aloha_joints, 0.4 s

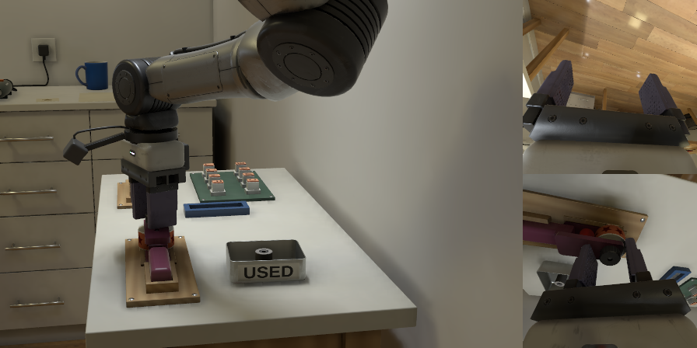R joints -3 51 -22 103 45 -79 102, 352 -408 58, 0 0 -100, 98 22 0, 41. L joints 36 -3 -51 92 28 -115 59, 444 -68 212, 0 0 -100, 0 100 0, 94. Torso joints 583. Camera -576 -236 344, 92 -32 -24, -33 -94 1
[0.627, -0.060, -0.895, 1.600, 0.493, -2.013, 1.034, 1.00, -0.051, 0.891, -0.391, 1.797, 0.789, -1.378, 1.779, 0.44, 0.583]

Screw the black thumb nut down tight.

[0.627, -0.060, -0.895, 1.599, 0.493, -2.012, 1.034, 1.00, -0.054, 0.907, -0.378, 1.827, 0.803, -1.399, 1.792, 0.45, 0.583]
